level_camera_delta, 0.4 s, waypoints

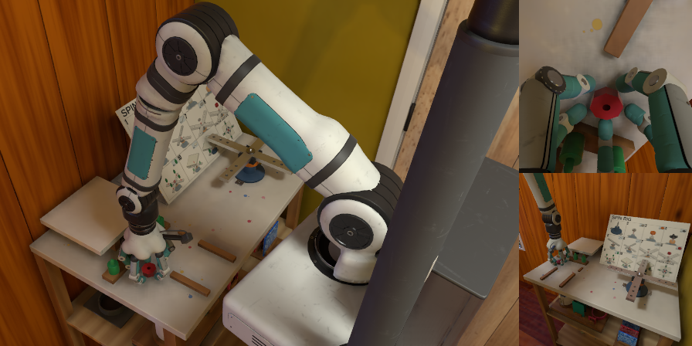R -211 935 722, 0 100 0, -82 0 -57, 45, tips 0 -31 147, 29 -9 147, 18 25 147, -18 24 147, -29 -9 147. Base. Camera 952, 4 65 76, 100 -7 0

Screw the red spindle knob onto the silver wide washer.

R499503500500501500498t500502500i498500500m499498500r501499500l502501500 B500500500
